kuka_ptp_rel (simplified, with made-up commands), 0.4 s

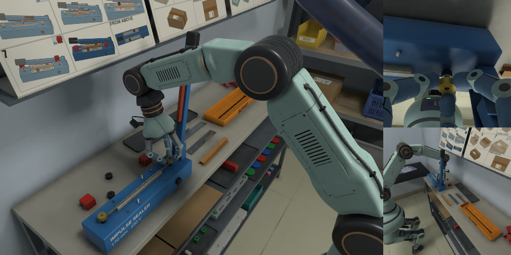R joints -1 27 77 -2 82 114, 477 -1 930, -29 -4 -95, -36 -92 15, 19, tips 0 -19 145, 15 8 144, -14 9 144. Torso joints 165. Base. Camera 51 498 1489, 47 -68 -57, -82 -58 1

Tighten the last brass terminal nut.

PTP_REL {A1 -3.01, A2 -1.00, A3 0.58, A4 -5.61, A5 -0.56, A6 -15.17}
GRIP(19.5)
SET_thumb({thumb_x 0.0, thumb_y 1.2, thumb_z -0.2})
SET_middle({middle_x -1.2, middle_y 0.5, middle_z 0.4})
